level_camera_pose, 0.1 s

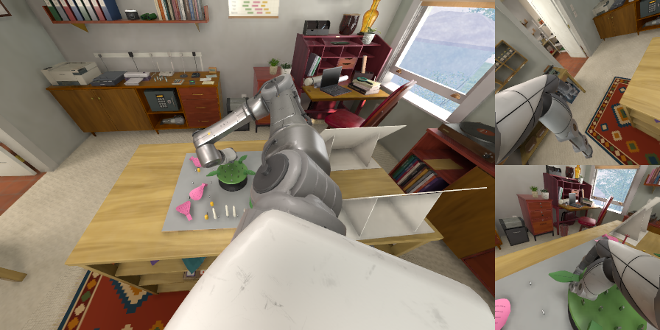R -115 595 624, -23 89 40, 82 -5 58, 3, tips 16 36 134, 18 63 136, 7 49 67, -11 47 60. L -563 215 -27, 0 100 0, 90 0 -43, 104, tips 9 10 133, 25 -112 135, 6 -113 135, -11 -113 131. Base. Head -65 45. Camera 698, 0 71 70, 100 0 0
R471649406477589540582495558003t500500500i500500500m500500500r500500500 L359554243500600500590500457104t500500500i500500500m500500500r500500500 B500500500 E500500

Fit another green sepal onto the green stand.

R471651406477589540582495558000t503531486i504470485r500499500 E501500
